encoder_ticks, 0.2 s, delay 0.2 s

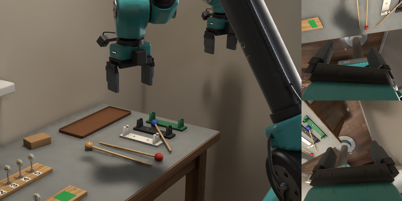R joints 22 17 105 -23 53 16, 485 -552 239, 0 0 -100, -41 -91 0, 94. L joints -36 35 107 -20 52 27, 529 -27 245, 0 0 -100, -41 -91 0, 94. Camera -96 1032 622, 45 -83 -33, -88 -47 1
2293,2237,3239,1783,2656,2227,94,1635,2445,3260,1816,2645,2350,94

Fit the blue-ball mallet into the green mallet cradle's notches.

2257,2253,3256,1770,2637,2322,94,1635,2445,3260,1816,2645,2350,94
